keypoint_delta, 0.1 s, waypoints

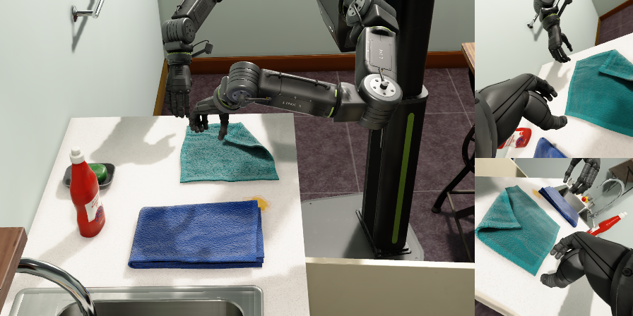R -175 1012 1539, 0 100 -3, -1 -3 -100, 40, tips 13 13 104, 18 65 105, 3 66 105, -10 66 102, -23 68 92. L -95 935 1323, -10 99 -3, 71 5 -70, 40, tips 13 -13 104, 18 -66 105, 3 -66 105, -10 -67 102, -23 -67 92. Camera 1990, -2 61 79, 100 4 0

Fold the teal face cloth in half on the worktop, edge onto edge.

R500502500501500496501501504t500500500m500501500r500501500l500500500 L472541499480499489503498518t500500500i500501500m500499500r500499500l500500500
